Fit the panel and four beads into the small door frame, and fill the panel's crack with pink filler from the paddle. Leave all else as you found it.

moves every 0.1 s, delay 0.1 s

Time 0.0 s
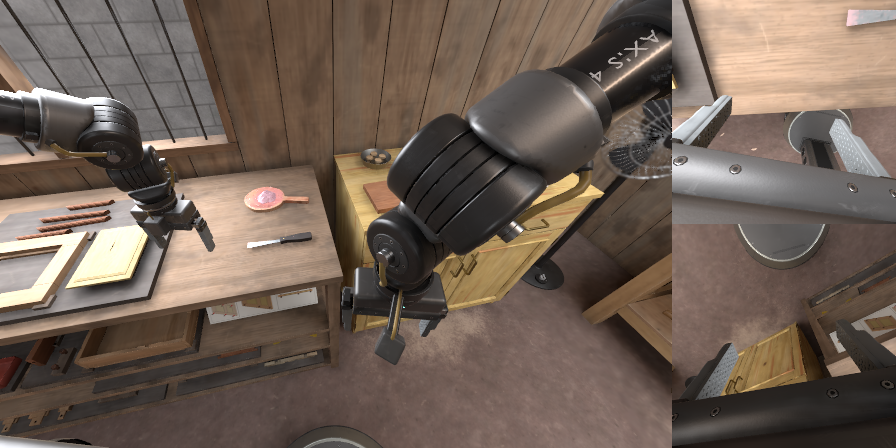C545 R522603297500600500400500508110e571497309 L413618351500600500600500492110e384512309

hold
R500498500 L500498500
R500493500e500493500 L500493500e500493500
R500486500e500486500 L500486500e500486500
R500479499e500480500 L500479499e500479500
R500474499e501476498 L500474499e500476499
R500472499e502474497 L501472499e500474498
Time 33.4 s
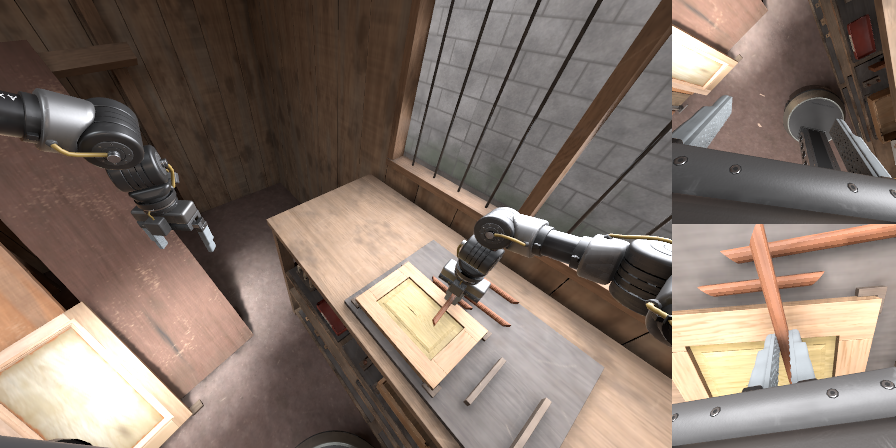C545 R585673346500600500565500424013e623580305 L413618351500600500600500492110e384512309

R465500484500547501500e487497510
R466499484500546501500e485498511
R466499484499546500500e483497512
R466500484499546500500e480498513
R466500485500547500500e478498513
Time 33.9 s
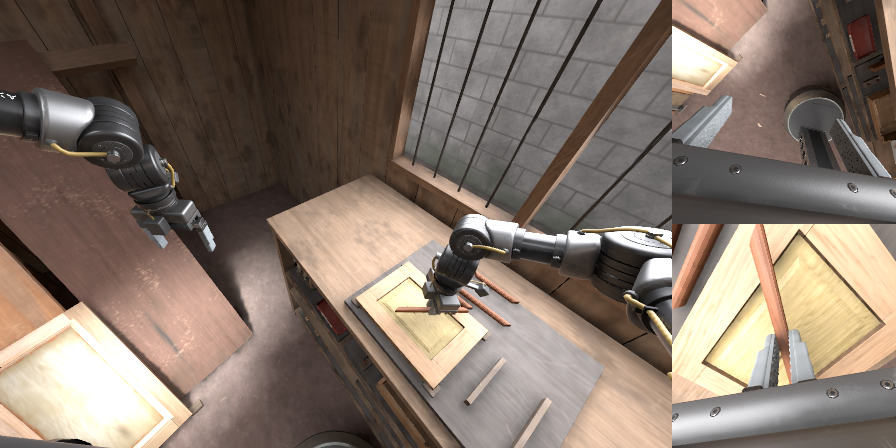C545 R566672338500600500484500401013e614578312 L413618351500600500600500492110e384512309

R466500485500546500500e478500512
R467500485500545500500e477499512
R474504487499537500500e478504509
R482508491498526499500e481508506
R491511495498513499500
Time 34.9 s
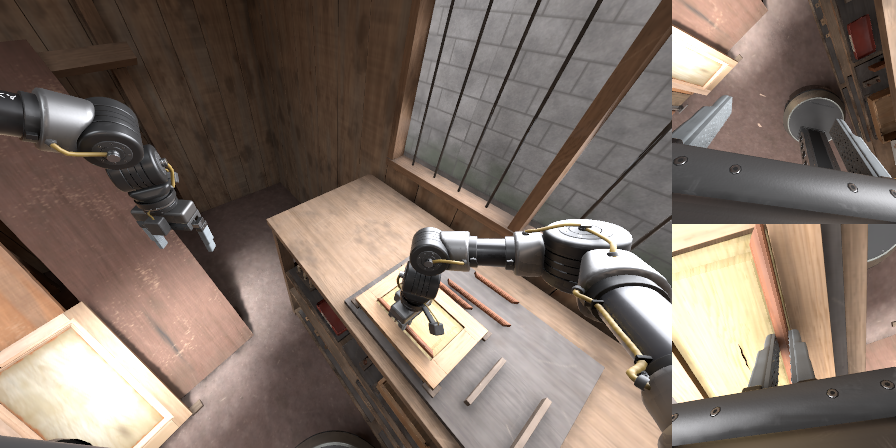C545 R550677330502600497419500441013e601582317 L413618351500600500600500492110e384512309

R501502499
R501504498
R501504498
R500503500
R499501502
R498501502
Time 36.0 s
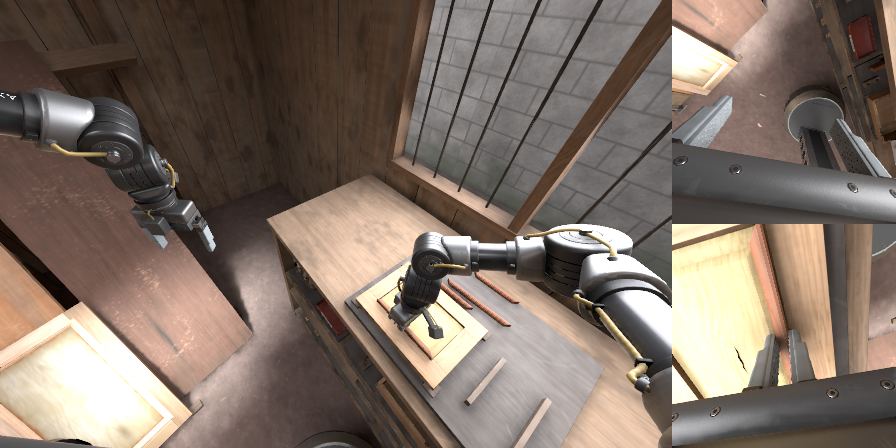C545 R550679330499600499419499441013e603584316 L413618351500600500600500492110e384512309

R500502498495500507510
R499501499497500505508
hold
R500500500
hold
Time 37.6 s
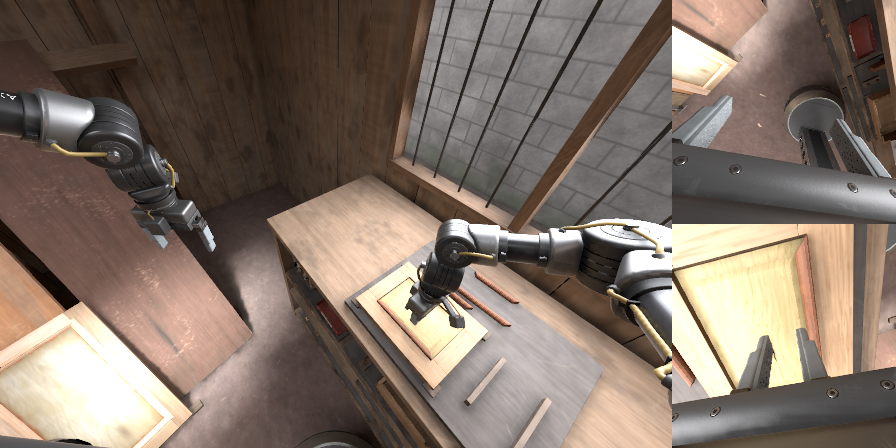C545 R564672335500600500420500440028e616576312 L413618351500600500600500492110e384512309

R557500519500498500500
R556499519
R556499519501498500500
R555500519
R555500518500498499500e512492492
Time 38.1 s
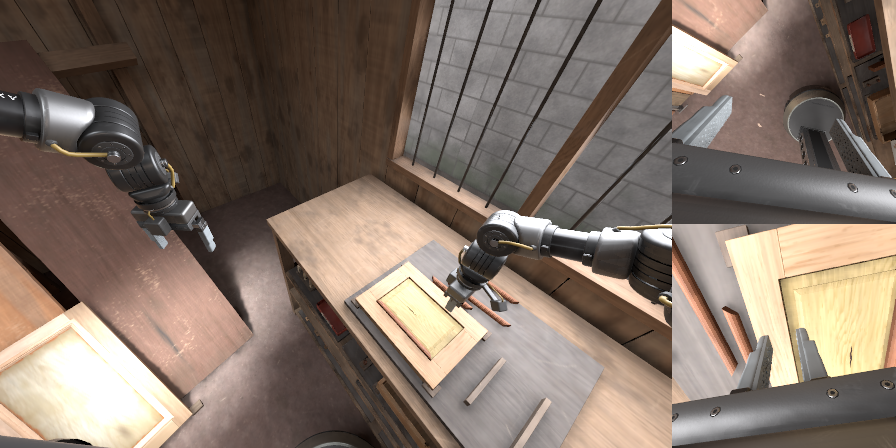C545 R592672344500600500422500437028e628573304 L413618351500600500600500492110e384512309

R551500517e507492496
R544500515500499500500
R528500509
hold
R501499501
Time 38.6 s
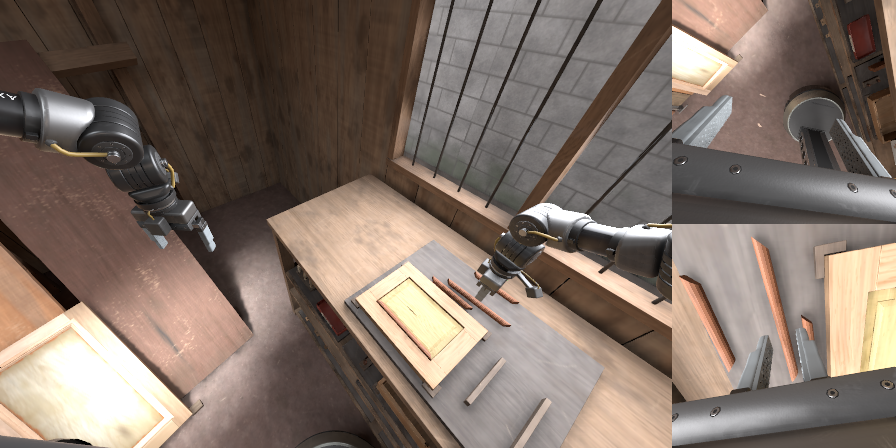C545 R612672351500600500423499436028e630570302 L413618351500600500600500492110e384512309

hold
hold
R500513500
R500526500
R500531499
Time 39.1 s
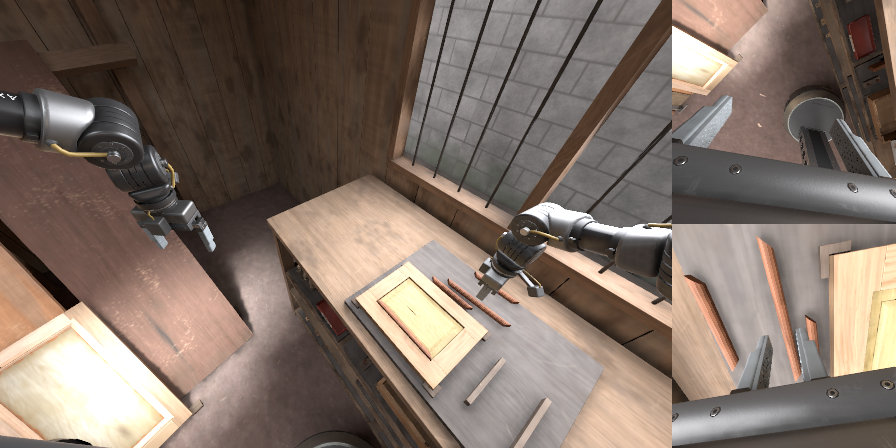C545 R612673351500600500423500436028e630571303 L413618351500600500600500492110e384512309

R500526501
R500517501
R500510500
hold
hold
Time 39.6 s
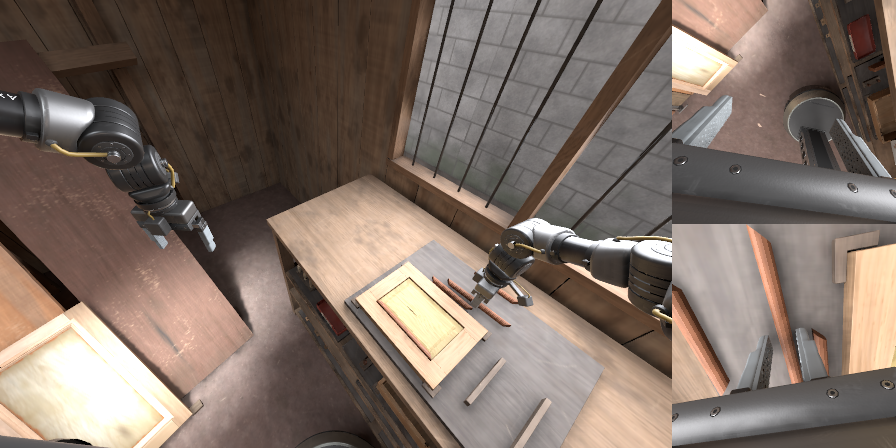C545 R612684351500600500423500436028e625579304 L413618351500600500600500492110e384512309

hold
R500500500500500500472
hold
hold
hold
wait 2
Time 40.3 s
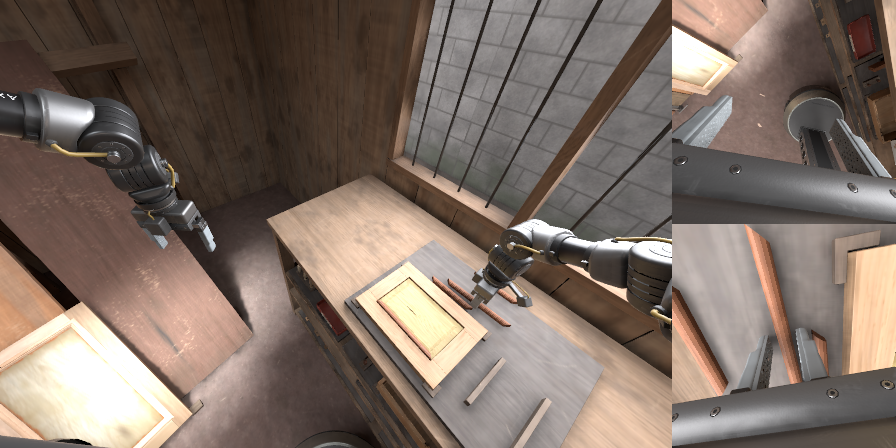C545 R612684351500600500423500436018e625579304 L413618351500600500600500492110e384512309

hold
hold
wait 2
R500485500
R499471500
R491467500
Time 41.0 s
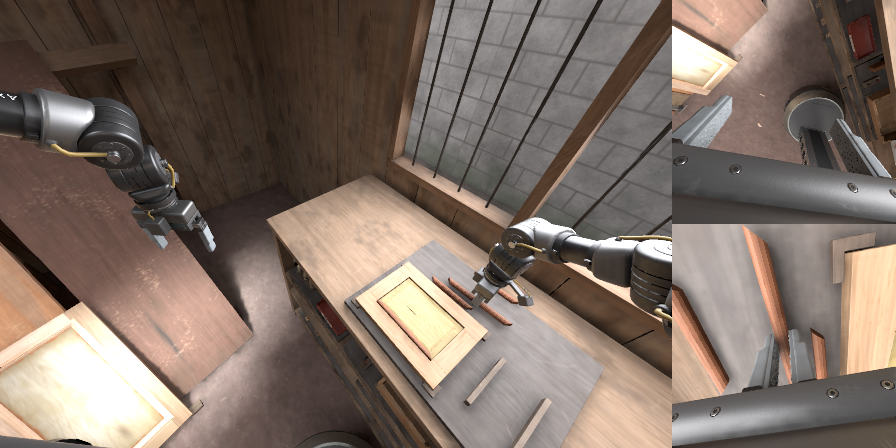C545 R612679351500600500423500436013e627576303 L413618351500600500600500492110e384512309

R479475498500501500500
R464486498500502500500e493493508
R452494498500503500500e485499513
R445499499500503500500e478503517
R445500498500503500500
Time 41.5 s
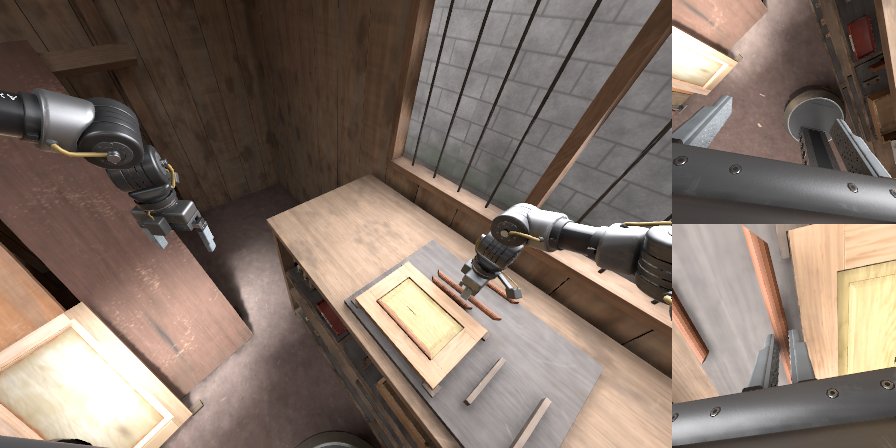C545 R594672351500600500421500439013e623573307 L413618351500600500600500492110e384512309

R449502498
R456504498500502501500
R472509498501502502500
R488513499502501503500
R498511500502500502500
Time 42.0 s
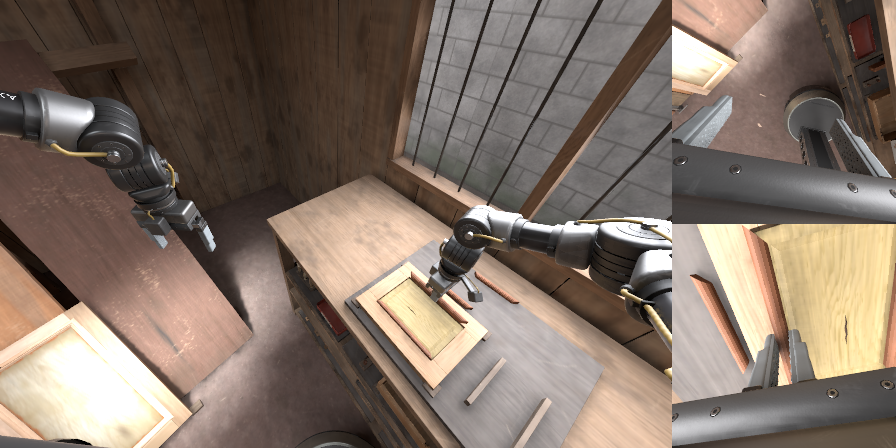C545 R577675350499600501419500441013e616576312 L413618351500600500600500492110e384512309

hold
hold
hold
hold
hold
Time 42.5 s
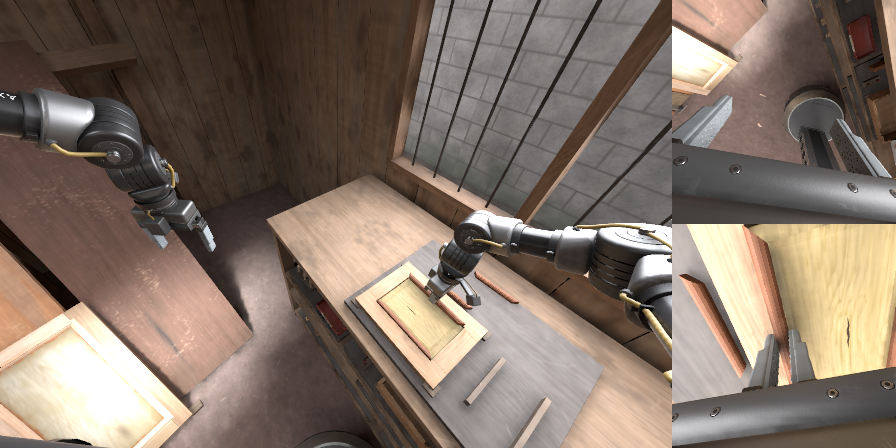C545 R576677350498600502419500441013e616578311 L413618351500600500600500492110e384512309

R501502499
R501504499
R501505499
R500503499
R501502498
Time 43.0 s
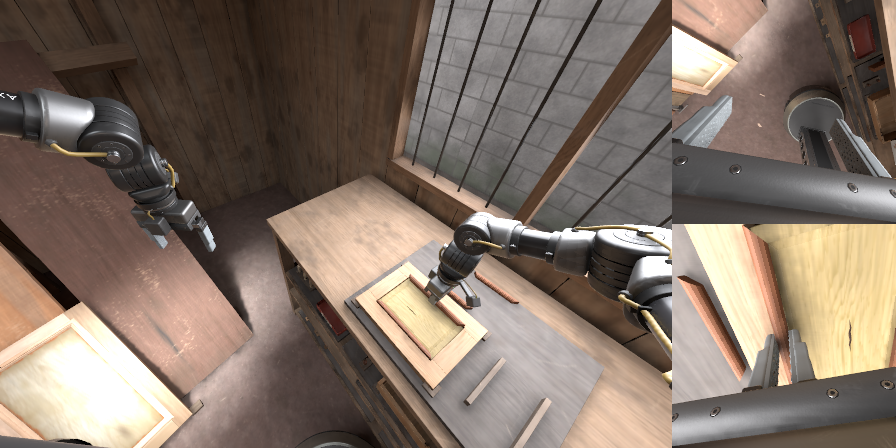C545 R577678350498600502419500441013e616579311 L413618351500600500600500492110e384512309

R501501497
R501502498499500499500
R501503499498500498500
R502503501499500496500
R502502502501500495500
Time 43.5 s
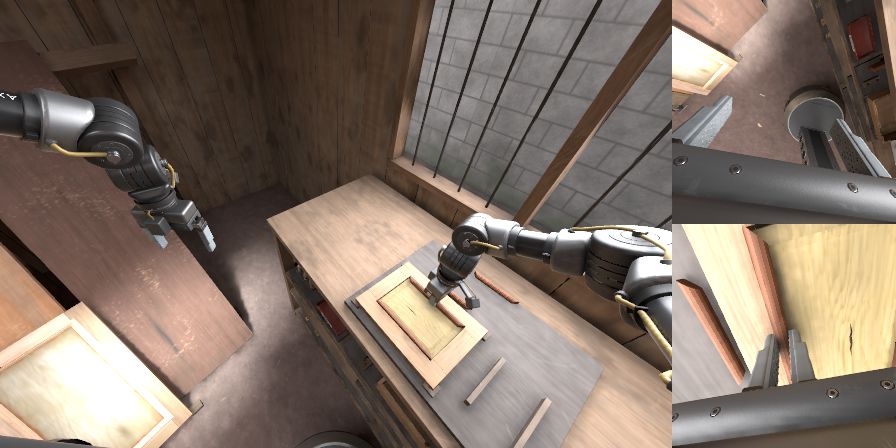C545 R577679349500600501419501441013e614579312 L413618351500600500600500492110e384512309

R502501501503500494500
R500501501504500493510
R500501501504500495508
hold
hold
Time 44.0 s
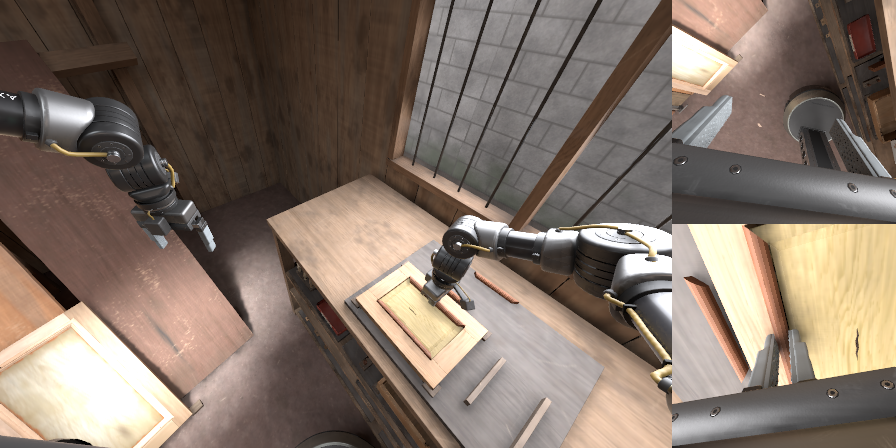C545 R577680350509599506420510441021e612580313 L413618351500600500600500492110e384512309

hold
hold
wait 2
R501486500500500500510e503489502
R504475501499500501500e507481502
R515475508497500505500
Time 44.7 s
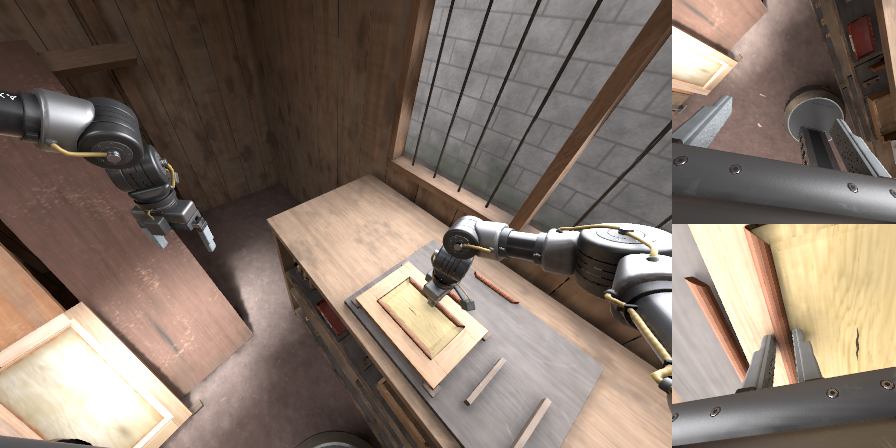C545 R578677350508599506420510441030e613576313 L413618351500600500600500492110e384512309

R528486515494499508492
R541494522495498507500
R543498525
R530500517500498501500
R512500507
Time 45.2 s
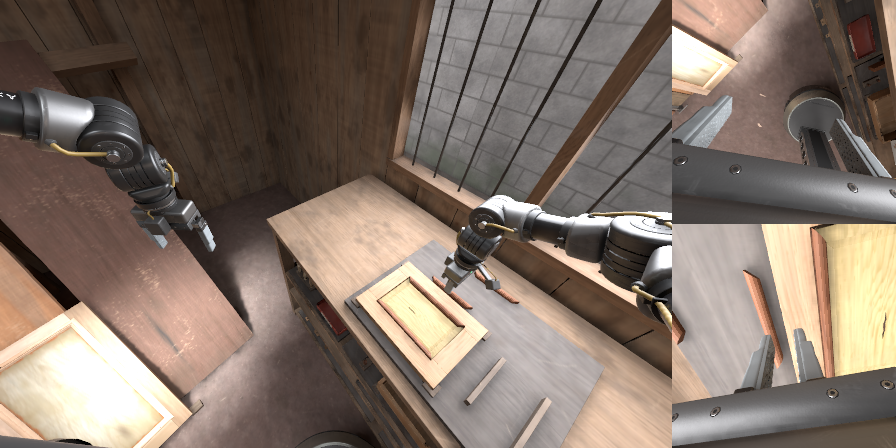C545 R593672358500600500420500439023e617572311 L413618351500600500600500492110e384512309

hold
hold
hold
hold
hold
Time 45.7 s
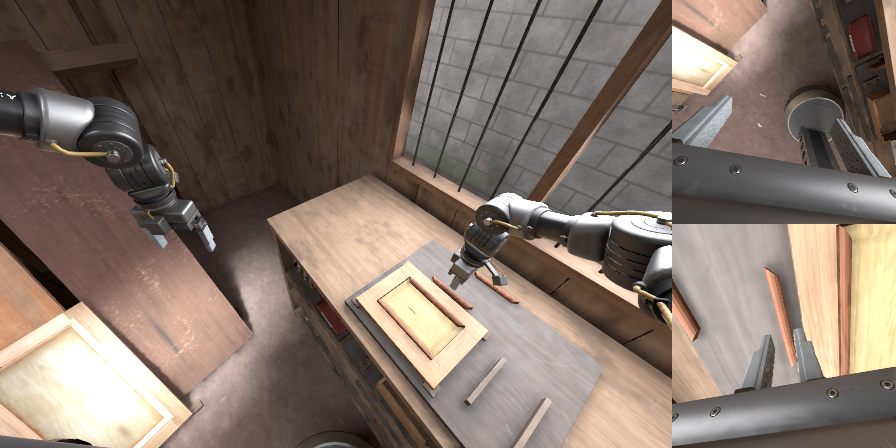C545 R595671359500600500421500438023e618572311 L413618351500600500600500492110e384512309

R500513500500501500500
R499525500
R499530500
R500526501
R500518500
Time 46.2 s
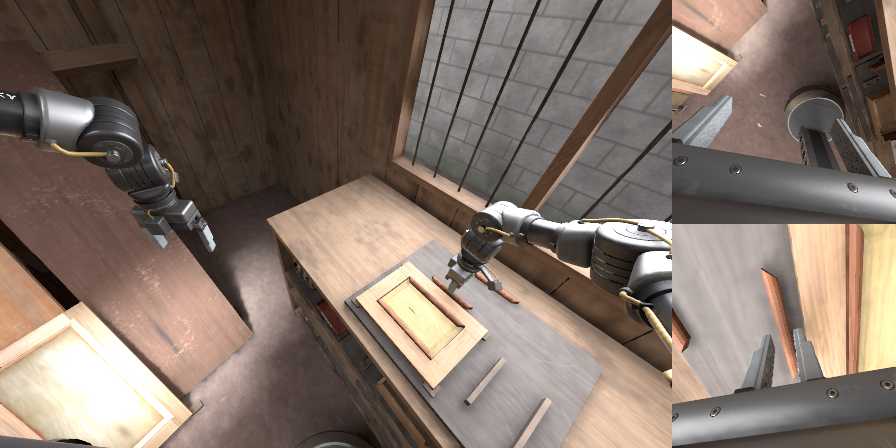C545 R594680360500600500421500439023e614579312 L413618351500600500600500492110e384512309

R501510500
hold
hold
hold
R500500500500500500477
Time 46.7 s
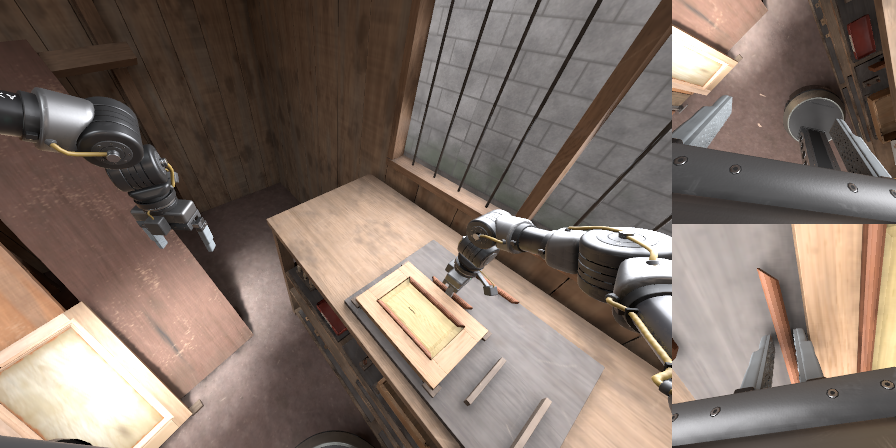C545 R594684360500600500421500439023e613581312 L413618351500600500600500492110e384512309

hold
hold
hold
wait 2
R500485499
R499472499500499500500e510479501
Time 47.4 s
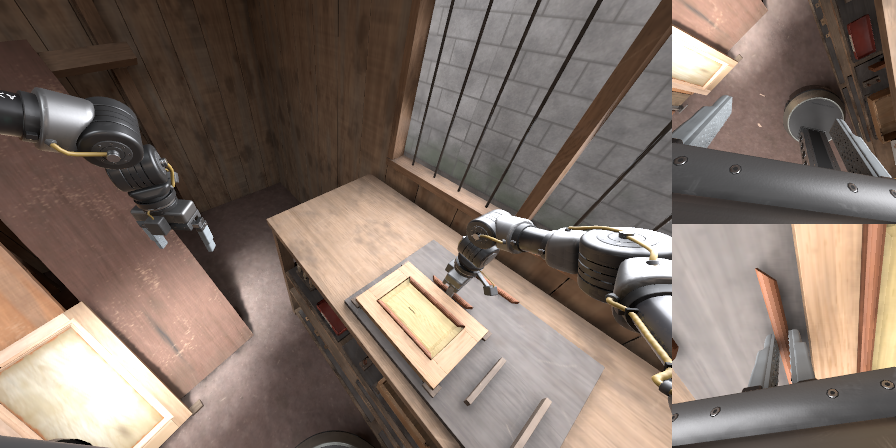C545 R594684359500600500421500439013e614580312 L413618351500600500600500492110e384512309

R493467500500493500500
R484475500499485500500
R472486500499474500500
R463494502500465500500
R459499501500460500500
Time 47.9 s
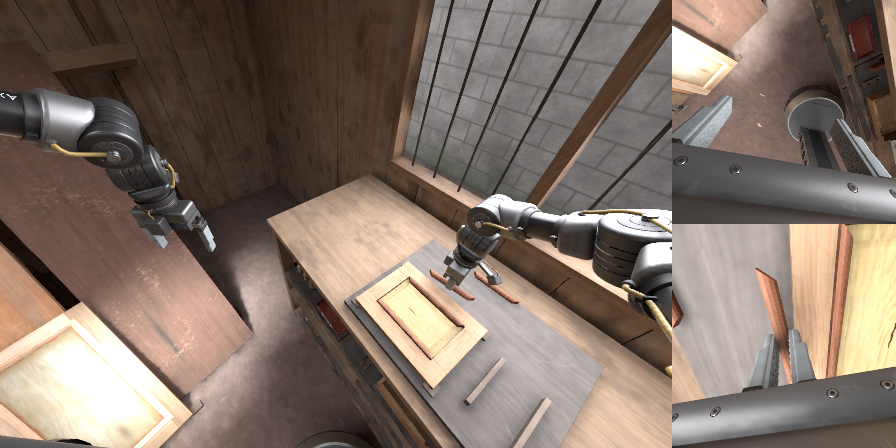C545 R587672360500600500438500421013e612572315 L413618351500600500600500492110e384512309

R458500501500459500500
R457500501500459500500
R458500501500459500500e469493514
R458500500500459500500e468492513
R458499501501459500500e468492512
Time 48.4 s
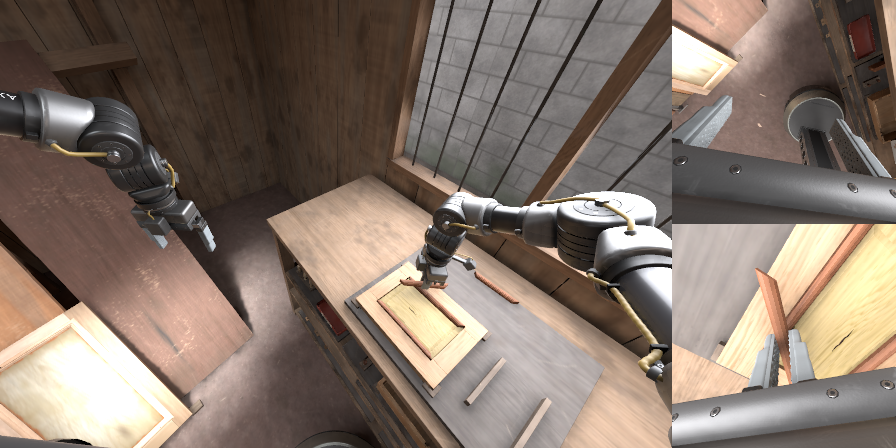C545 R566672360500600500504500400013e597569322 L413618351500600500600500492110e384512309

R458500501501459500500e466493511
R462502501500461500500
R474506500500474500500
R487510500500488501500
R497509499
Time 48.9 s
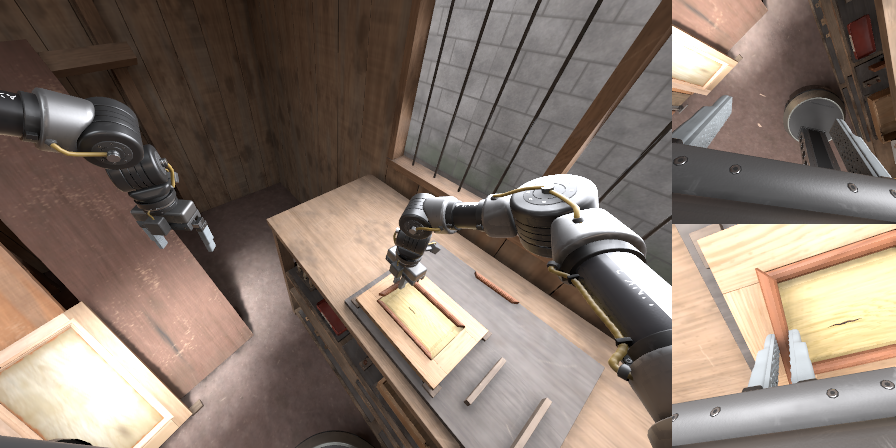C545 R550673360500600500557500418013e585567325 L413618351500600500600500492110e384512309

hold
hold
R500500500
hold
hold
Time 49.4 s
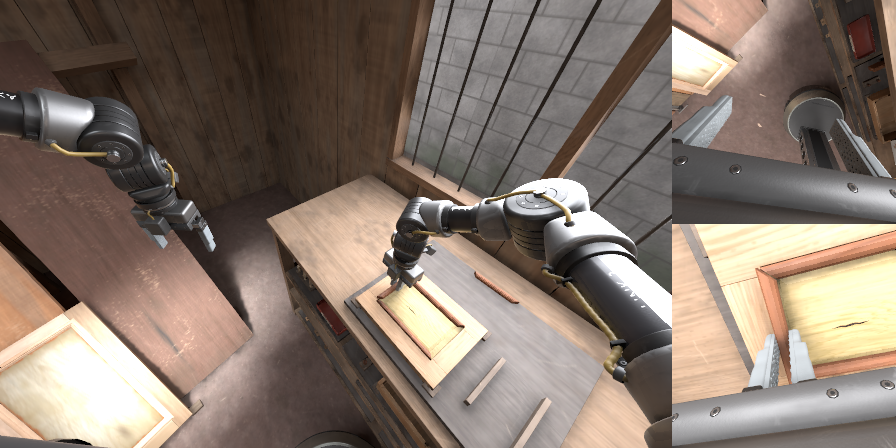C545 R549676360499600500559501419013e584569325 L413618351500600500600500492110e384512309

R500504499
R500507499500500499500
R500507499
R500505499
hold
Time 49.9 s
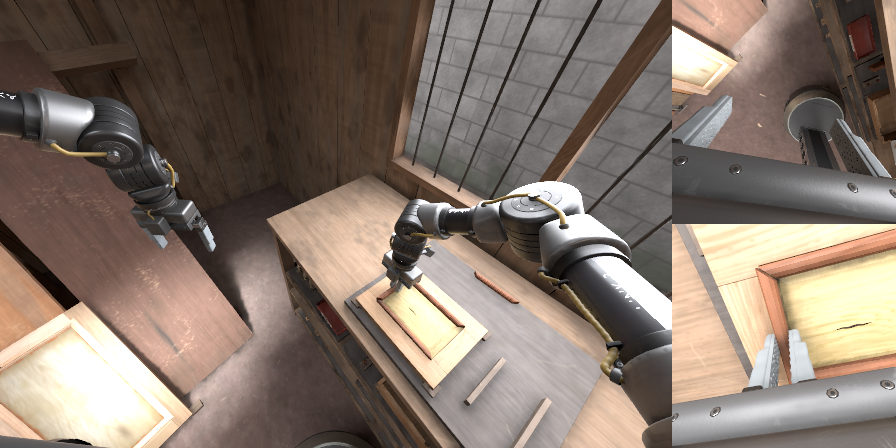C545 R549678360500600500559500419013e583571325 L413618351500600500600500492110e384512309

R501501498
R501501499
R501502499501500501500
R499503501502500501500
R499502502503500502500
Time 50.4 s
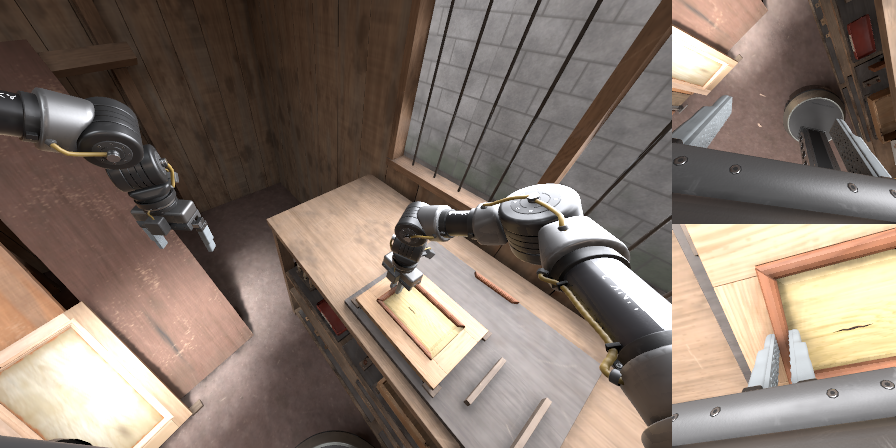C545 R549679359500600501559501419013e584572325 L413618351500600500600500492110e384512309

R499502502505500504500
R499502501507500505510
R499501501506500504508
hold
R500501500
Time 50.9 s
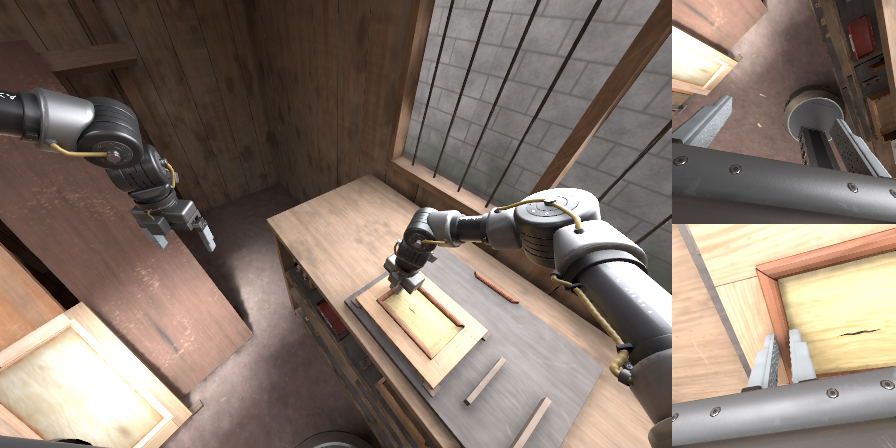C545 R548680360494599509559511420023e590572323 L413618351500600500600500492110e384512309

hold
hold
hold
hold
hold
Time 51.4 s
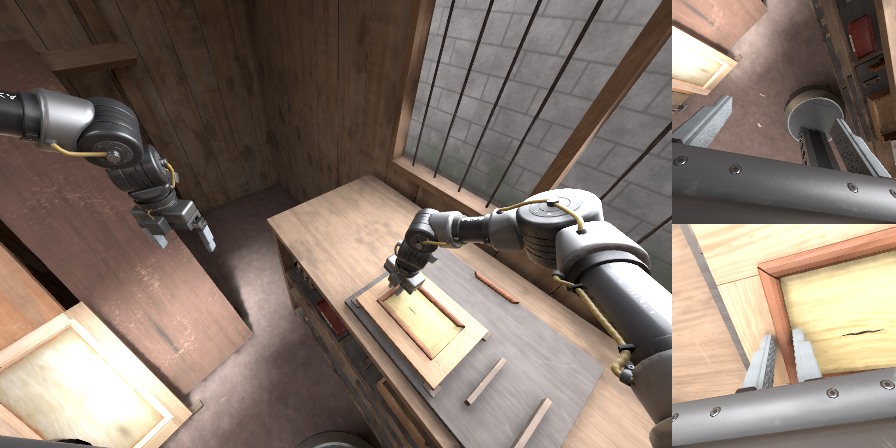C545 R549680360494599509559511420021e590572323 L413618351500600500600500492110e384512309

hold
hold
hold
hold
R503486500500500500511
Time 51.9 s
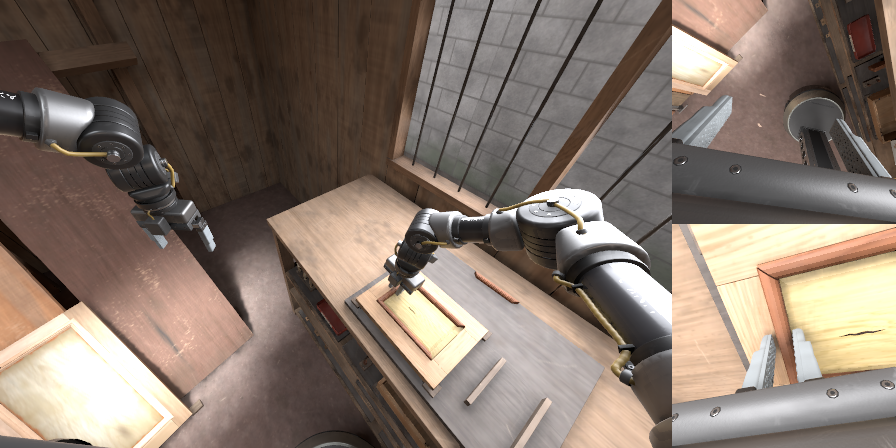C545 R549680360494599509559511420021e590572323 L413618351500600500600500492110e384512309

R508474500499498500509
R525474501496487497500
R541486501493475494500
R555495503494468494500
R560499504497466496500e525495492
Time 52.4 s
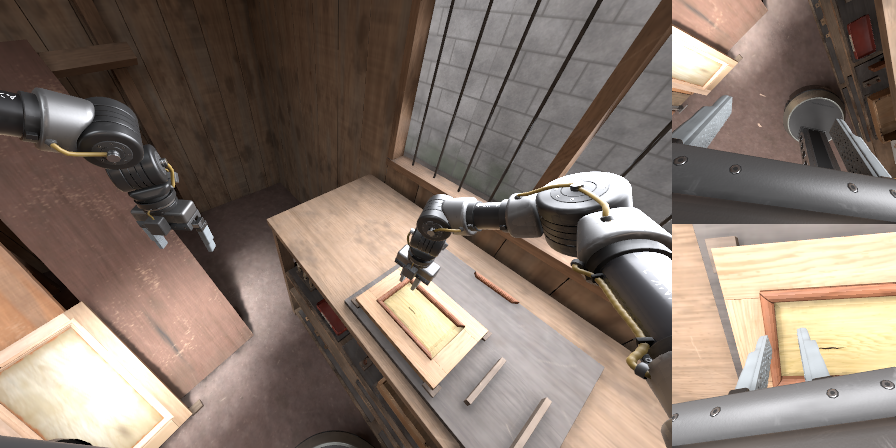C545 R563672361499600502579502438030e596563323 L413618351500600500600500492110e384512309

R563500503499466498500e534499487
R564500502499465499500e535503485
R564500502500465500500e533503486
R562500502500465500500e529503486
R561500502500465500500e526504485
